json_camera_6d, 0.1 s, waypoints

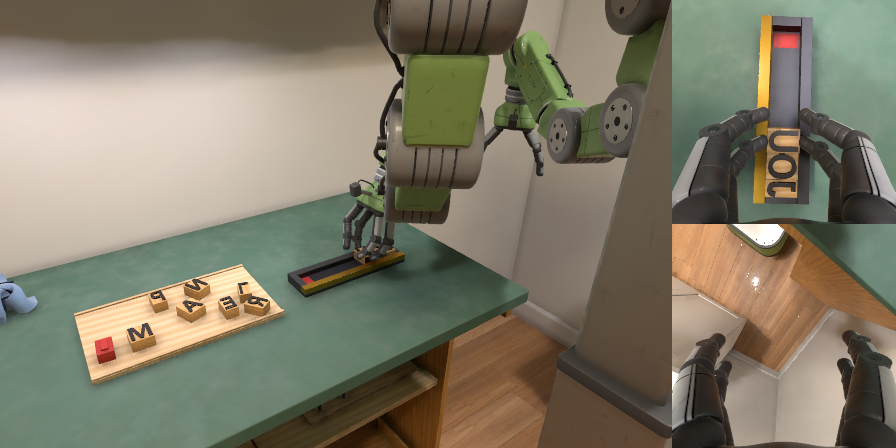R 412 -143 1163, -1 90 44, -93 -17 33, 126, tips 18 -74 147, 18 74 147, -18 74 147, -18 -74 147. L 52 55 1043, -36 92 18, -56 -37 74, 31, tips 18 24 146, 18 -23 147, -18 -25 147, -18 25 147. Base. Camera 552, 0 -90 -44
{"right": {"position": [0.412, -0.143, 1.163], "rotation": [-0.369, 0.403, -0.837, -0.929, -0.167, 0.329], "gripper": 0.126, "thumb": [0.018, -0.074, 0.147], "index": [0.018, 0.074, 0.147], "middle": [-0.018, 0.074, 0.147], "ring": [-0.018, -0.074, 0.147]}, "left": {"position": [0.052, 0.055, 1.043], "rotation": [-0.746, -0.160, -0.646, -0.563, -0.367, 0.741], "gripper": 0.031, "thumb": [0.018, 0.024, 0.146], "index": [0.018, -0.023, 0.147], "middle": [-0.018, -0.025, 0.147], "ring": [-0.018, 0.025, 0.147]}, "base": [0.000, 0.000, 0.000]}

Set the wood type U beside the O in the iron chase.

{"right": {"position": [0.412, -0.143, 1.164], "rotation": [-0.365, 0.403, -0.839, -0.931, -0.164, 0.327], "gripper": 0.126, "thumb": [0.018, -0.074, 0.147], "index": [0.018, 0.074, 0.147], "middle": [-0.018, 0.074, 0.147], "ring": [-0.018, -0.074, 0.147]}, "left": {"position": [0.054, 0.056, 1.045], "rotation": [-0.740, -0.153, -0.655, -0.574, -0.364, 0.733], "gripper": 0.031, "thumb": [0.018, 0.024, 0.147], "index": [0.018, -0.024, 0.147], "middle": [-0.018, -0.006, 0.141], "ring": [-0.018, 0.008, 0.142]}, "base": [0.000, 0.000, 0.000]}
